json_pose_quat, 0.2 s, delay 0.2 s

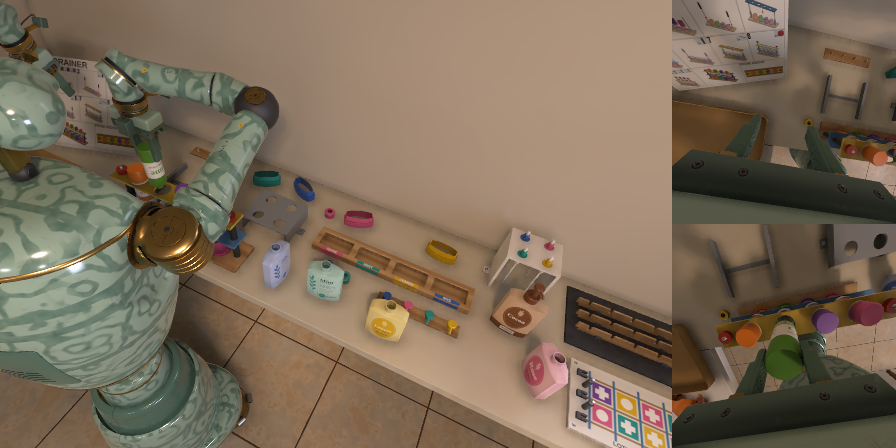R 352 -6 293, 0 2 -100, -23 -97 -2, 43. L 503 318 333, 28 -9 -95, -30 -96 0, 62. Base. Camera -315 -554 902, 67 7 -74, 18 -98 8
{"right": {"position": [0.352, -0.006, 0.293], "rotation": [0.009, -0.993, 0.116, 0.002], "gripper": 0.043}, "left": {"position": [0.503, 0.318, 0.333], "rotation": [0.024, 0.977, -0.148, 0.149], "gripper": 0.062}, "base": [0.000, 0.000, 0.000]}

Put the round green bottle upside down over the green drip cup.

{"right": {"position": [0.353, -0.008, 0.280], "rotation": [0.003, -0.994, 0.112, 0.001], "gripper": 0.039}, "left": {"position": [0.504, 0.318, 0.333], "rotation": [0.023, 0.978, -0.147, 0.149]}}
